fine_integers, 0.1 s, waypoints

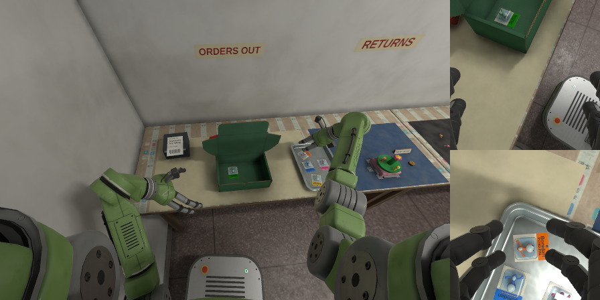R 646 -383 890, 37 23 -90, 52 -85 -1, 43, tips 18 -29 147, 18 30 147, -18 30 146, -18 -30 146. L 356 143 972, 33 -51 -80, -86 -50 -4, 126, tips 18 74 147, 18 -74 147, -18 -74 147, -18 74 147. Base. Camera 106 1 1565, 59 2 -81, 3 -100 0
64587,-38338,88996,-28324,-7967,-6521,4300,1842,-2934,14668,1842,2966,14671,-1842,2980,14646,-1842,-2982,14646,35588,14306,97215,23616,-13810,8207,12610,1843,7401,14657,1842,-7409,14653,-1842,-7409,14653,-1842,7409,14653,0,0,0

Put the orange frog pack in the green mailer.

64600,-38270,85528,-28383,-7951,-6569,4330,1842,-2866,14596,1842,2906,14697,-1842,2976,14726,-1842,-2974,14723,35616,14332,97204,23610,-13809,8225,12610,1843,7402,14656,1842,-7410,14652,-1842,-7410,14652,-1842,7410,14652,-30,26,0
